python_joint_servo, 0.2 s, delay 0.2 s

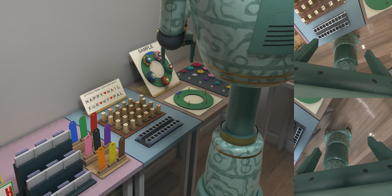R joints 9 -3 -12 84 37 -113 49, 379 -161 301, 0 0 -100, 0 -100 0, 110. L joints 14 -2 -20 83 43 -119 60, 394 125 327, 0 0 -100, 0 -100 0, 110. Torso joints 753. Base. Camera -959 494 924, 86 -15 -49, -17 -99 1
right.servo_j([0.153, -0.045, -0.205, 1.458, 0.638, -1.978, 0.859])
right.gripper.move(0.110)
left.servo_j([0.239, -0.031, -0.349, 1.446, 0.755, -2.074, 1.054])
left.gripper.move(0.110)
torso.move(0.753)
base.move(0.000, 0.000, 0.000)

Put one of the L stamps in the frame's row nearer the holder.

right.servo_j([0.152, -0.045, -0.206, 1.459, 0.637, -1.978, 0.860])
left.servo_j([0.238, -0.030, -0.348, 1.448, 0.756, -2.073, 1.054])
base.move(0.051, -0.048, -0.106)
